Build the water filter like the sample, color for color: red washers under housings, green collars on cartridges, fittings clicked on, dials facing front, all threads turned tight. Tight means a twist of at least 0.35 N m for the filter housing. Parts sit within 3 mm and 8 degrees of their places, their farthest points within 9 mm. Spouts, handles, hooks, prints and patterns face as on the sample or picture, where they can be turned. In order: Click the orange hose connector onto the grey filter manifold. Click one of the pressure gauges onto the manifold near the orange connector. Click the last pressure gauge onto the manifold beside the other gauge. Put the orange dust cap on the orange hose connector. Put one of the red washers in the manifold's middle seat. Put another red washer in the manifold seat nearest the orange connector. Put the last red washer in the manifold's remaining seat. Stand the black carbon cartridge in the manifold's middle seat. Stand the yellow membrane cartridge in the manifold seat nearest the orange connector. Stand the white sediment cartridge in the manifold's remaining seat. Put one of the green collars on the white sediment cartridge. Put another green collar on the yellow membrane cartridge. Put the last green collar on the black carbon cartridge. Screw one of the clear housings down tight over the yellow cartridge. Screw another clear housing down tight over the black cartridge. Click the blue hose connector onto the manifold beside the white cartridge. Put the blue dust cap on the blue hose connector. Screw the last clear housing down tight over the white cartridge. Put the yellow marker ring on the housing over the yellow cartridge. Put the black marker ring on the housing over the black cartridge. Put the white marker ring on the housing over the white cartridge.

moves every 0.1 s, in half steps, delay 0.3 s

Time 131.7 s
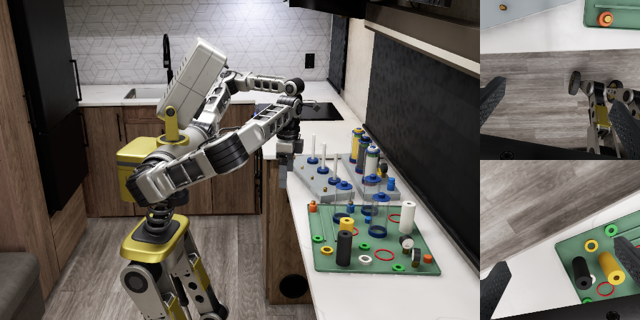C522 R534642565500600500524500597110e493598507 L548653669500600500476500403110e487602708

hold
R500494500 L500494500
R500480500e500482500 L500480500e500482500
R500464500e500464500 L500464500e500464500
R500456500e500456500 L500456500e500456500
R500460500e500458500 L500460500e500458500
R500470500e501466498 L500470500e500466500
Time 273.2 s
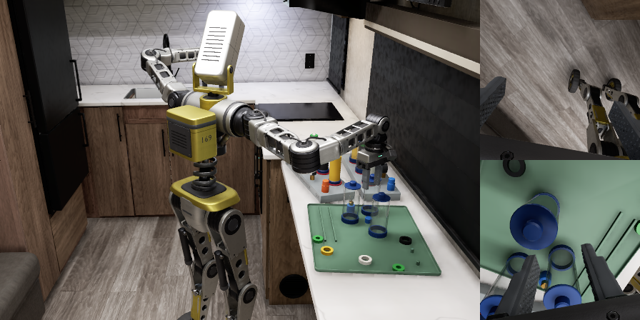C522 R609668598500600501414500448046e545625566 L464642799500600500568500427110e399590769

R517568415500530500500
R516574417500530500500
R518574420498530499500
R518572420498528499500
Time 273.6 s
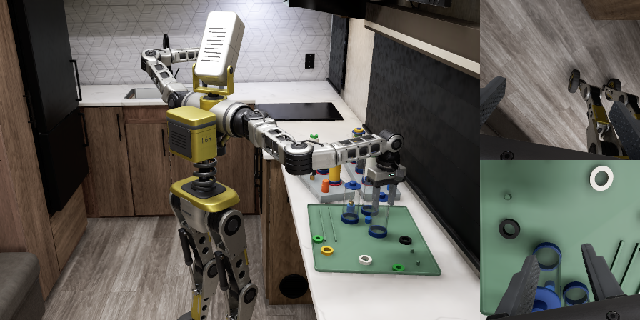C522 R613678578500600500404500472046e543626565 L464642799500600500568500427110e398590769

R516568425500526500500
R513562435500524500500e530516517
R513548450499518498500e526512516
R510530467499512498500e521506513
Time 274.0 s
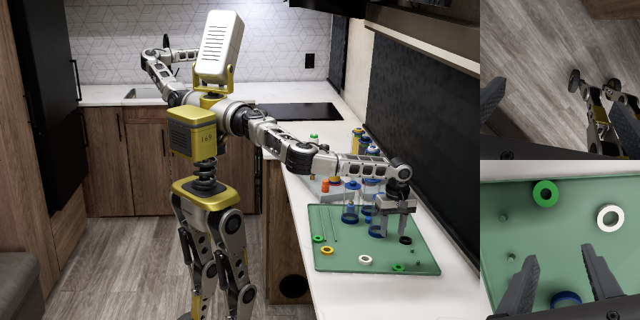C522 R617694560499600500400499493046e547627567 L464642799500600500568500427110e398590769

R505514483
R502506492500502500500
hold
hold
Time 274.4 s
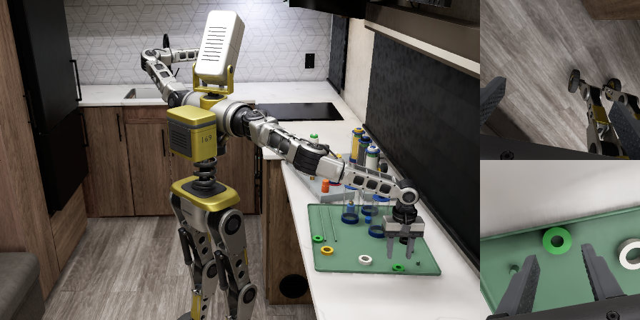C522 R619703550500600500400500506046e552629570 L464642799500600500568500427110e399590769

hold
R498508499
R500518500
R500530500
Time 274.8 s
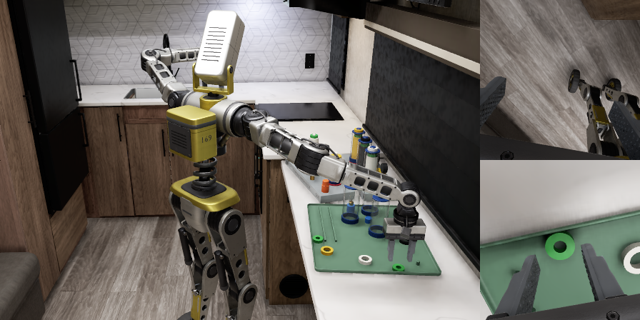C522 R619703550500600500400500506046e553629570 L464642799500600500569500427110e399590769

R502536501
R502530501
R500518500
R500508500500502500500
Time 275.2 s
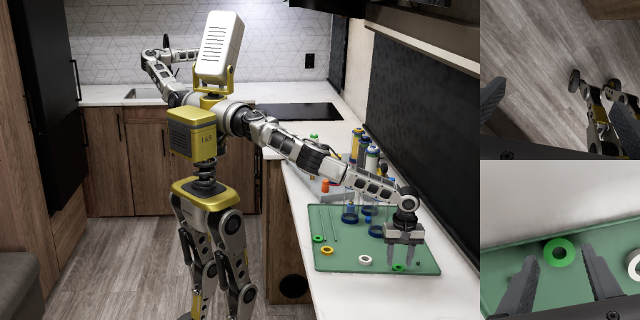C522 R619709550500600500400500506046e555629571 L464642799500600500568500427110e399590769

hold
hold
hold
R498500499500500500481
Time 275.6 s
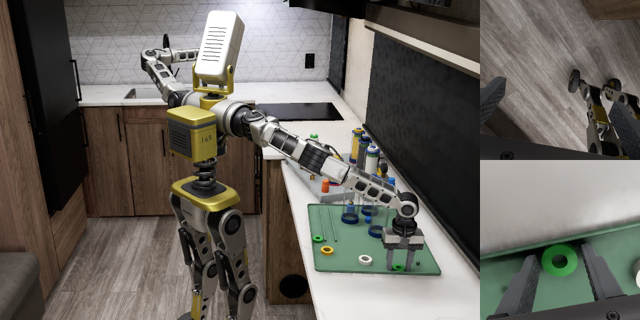C522 R619711550500600500400500507046e556630572 L464642799500600500568500427110e399590769

hold
hold
hold
R500498500500500500491
R499484502
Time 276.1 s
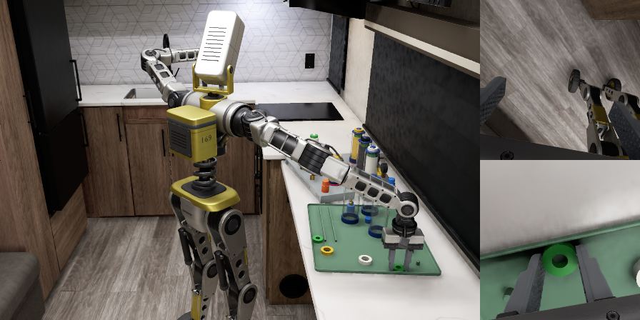C522 R619711550500600500400500507034e556630572 L464642799500600500568500427110e399590769

R498466508500498500500
R492448527500490500500
R484436547500482500500e450490471
R478430567500476500500e448494472
R475428578500472500500e451494477
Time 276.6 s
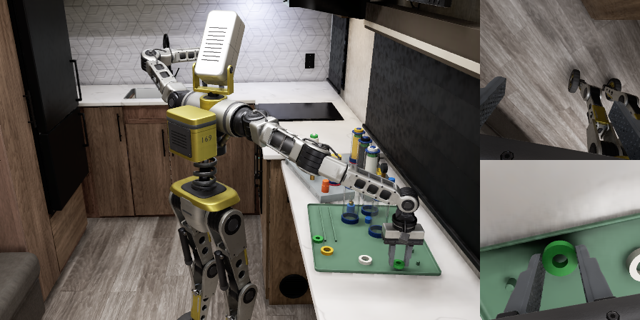C522 R618705552500600500400500504034e552628569 L464642799500600500568500427110e399590769

R471430583500470500500e463492483
R471432585501468502500e470492489
R470434587501468502500e485492494
R470436587501468502500e489494495
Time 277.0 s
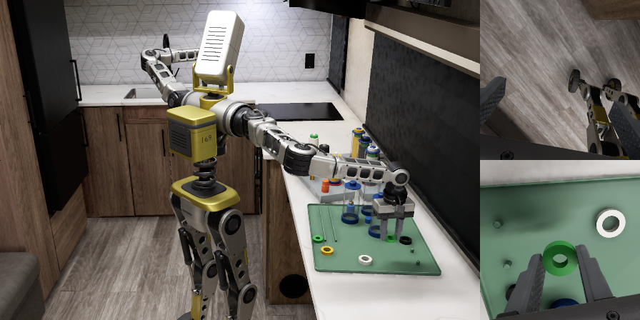C522 R613689568501600499401501484034e541626564 L464642799500600500569500427110e399590769

R467442590501466502500e496500499 Le501500498
R467452597502466501500e504500501
R467468603502464501500e512494503
R466482607501462502500e524500509
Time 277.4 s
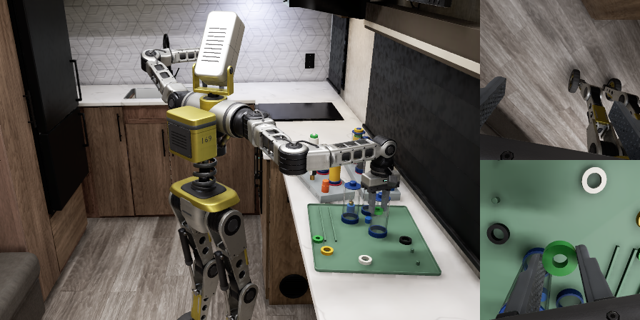C522 R606675586500600499408500461034e538625563 L464642799500600500569500427110e399591769

R469484610501460502500e537502515
R471486610501460502500
R474490609502462501500
R478492608502462501500
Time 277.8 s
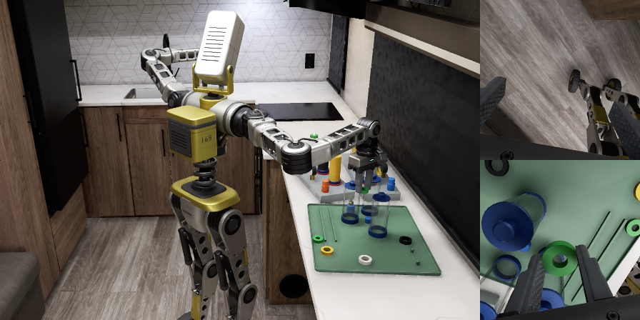C522 R599670608501600499422500437034e543625565 L464642799500600500568500427110e399590769

R483494612502460501500
R490494612500460500500
R494494613500462500500
R495494613500462500500
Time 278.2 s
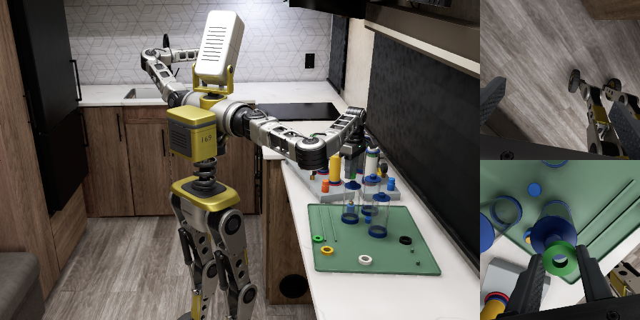C522 R595668632500600500444500417034e556623572 L464642799500600500568500427110e399590769

R498494612502462501500
R502494611502462501500
R502494611502462501500e557488594
R503496609501462498500e550486598
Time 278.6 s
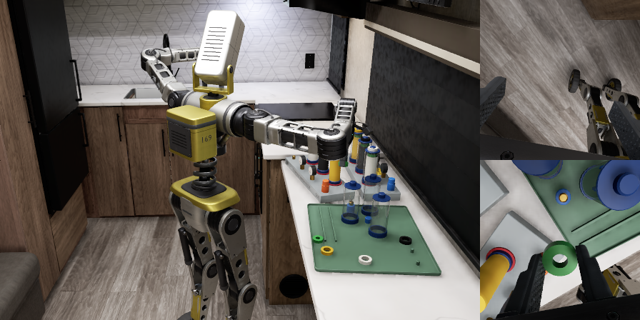C522 R593666656500600499470499405034e573621588 L464642799500600500568500427110e399590769

R504498599501464498500
R502502584500470500500
R501504559502480501500
R500504535502488499500
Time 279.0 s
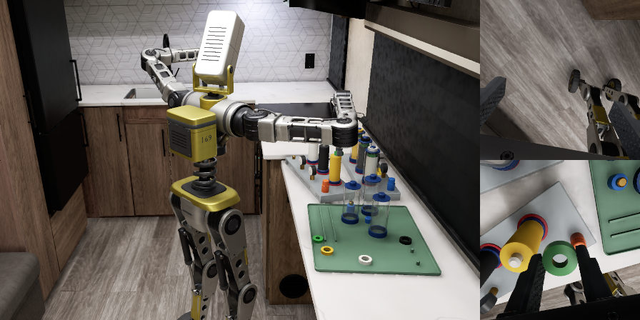C522 R594666679501600499498499400034e584619609 L464642799500600500569500427110e399590769

R499502516
R499500504500498500500
R500500500
hold
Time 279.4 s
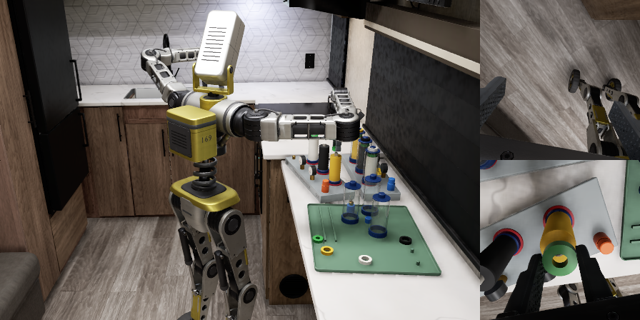C522 R594666689501600500508500400034e586619617 L464642799500600500568500427110e399590769

R500502500
R501508498
R499516498
R499520498
R501522498
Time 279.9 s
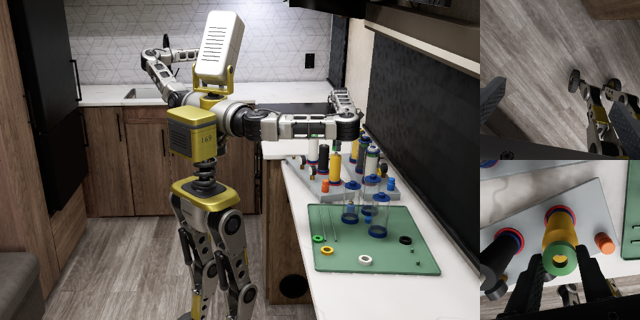C522 R594667689501600500509500400034e586619617 L464642799500600500568500427110e399590769

R500520500
R498518499
R498510499
hold
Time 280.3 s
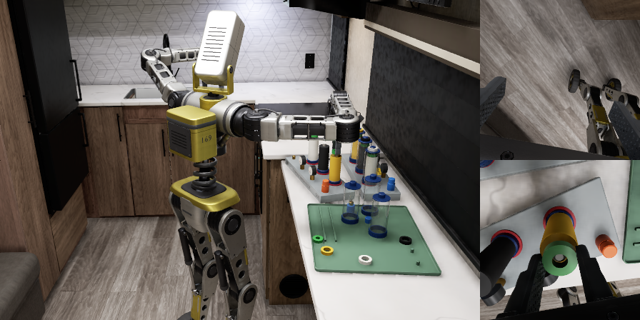C522 R594671688501600500509500400034e586621617 L464642799500600500569500427110e399590769

hold
R500500500500500500500
hold
hold
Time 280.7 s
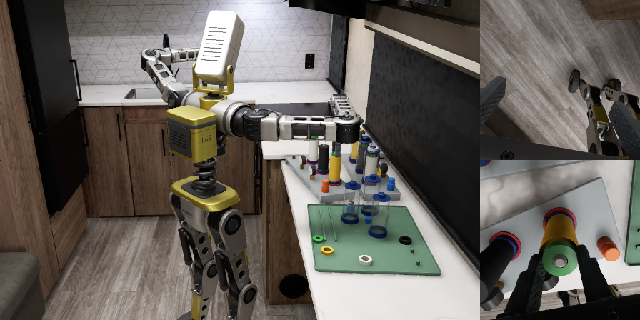C522 R594672688501600500508500400034e586621617 L464642799500600500568500427110e399590769

hold
R500500500500500500512
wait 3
R499494498
R498482493
R497472480
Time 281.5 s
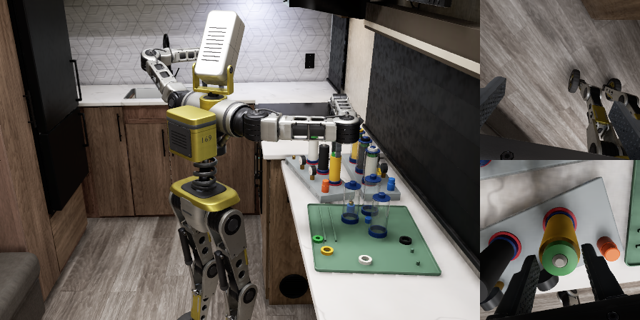C522 R594672688501600500509500400046e586621617 L464642799500600500568500427110e399590769

R496466459500502500500
R490470435
R486488412500504500500
R482504401500504500500
